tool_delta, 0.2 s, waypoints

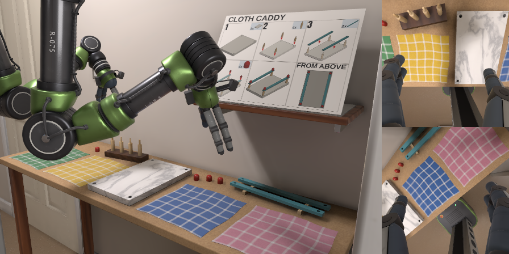R 60 220 807, 25 94 24, 27 17 -95, 126, tips 0 -75 146, 12 74 147, -12 74 147. L -300 240 1237, 10 99 14, 74 2 -67, 126, tips 0 75 145, 12 -74 147, -12 -74 147. Base. Camera 501, 0 24 97, 100 -1 0

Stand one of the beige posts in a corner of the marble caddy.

R494504519i500500500 L496500520 B500500500
